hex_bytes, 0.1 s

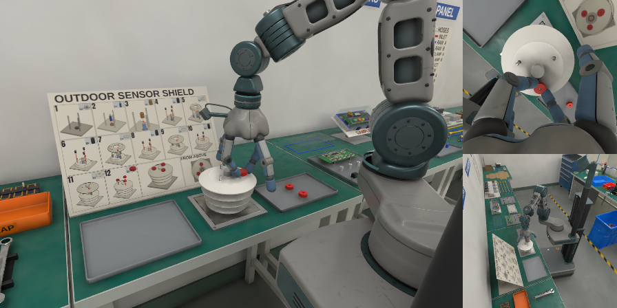R 43 301 604, 0 100 0, 79 -1 61, 16, tips 0 -18 156, 97 0 156, 0 17 157, -98 0 155. Base. Camera 411, 2 40 92, 100 -5 0

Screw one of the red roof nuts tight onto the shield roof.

800800800800800800E188007E3802800800800800820803800800800800800800
